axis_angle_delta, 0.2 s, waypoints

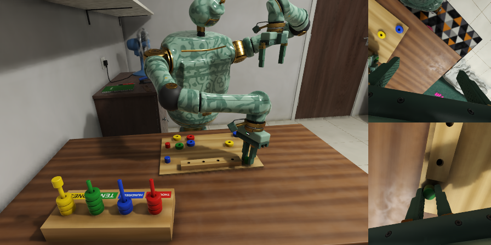R 547 -98 28, 0 -12 -99, -100 1 0, 21. L 382 170 324, 0 0 -100, 0 100 0, 110. Camera 996 -588 477, -81 42 -42, 48 87 -5

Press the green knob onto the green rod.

right position: 0.4 -1.4 3.6; gripper: 0.0
left position: 0.1 0.0 0.1; rotation: -0.01 -0.02 1.00 0.8
